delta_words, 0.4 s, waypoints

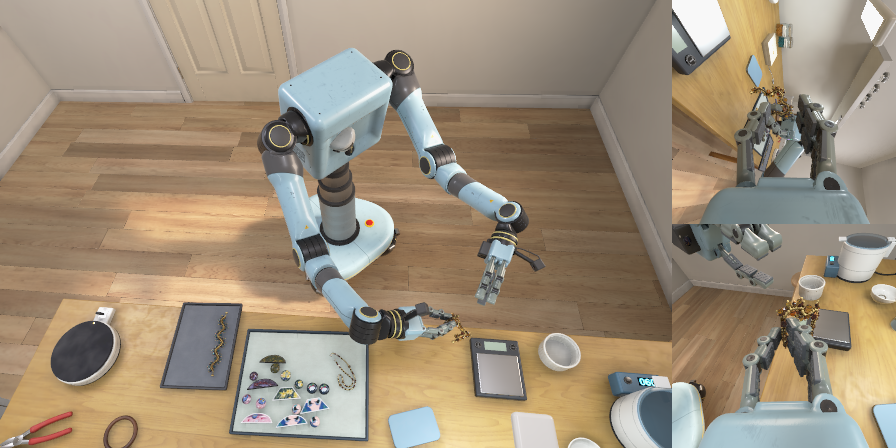R 224 941 332, 91 38 16, 17 1 -99, 7. L 303 893 367, -43 23 -87, -10 -97 -21, 36. Camera 1840, -5 83 56, 100 6 0

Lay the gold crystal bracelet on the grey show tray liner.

R left 36 down 1 near 23 tipnear 12 cw 1 tipleft 7 close 7 L right 29 up 1 away 68 tipaway 1 ccw 1 tipright 1 open 3
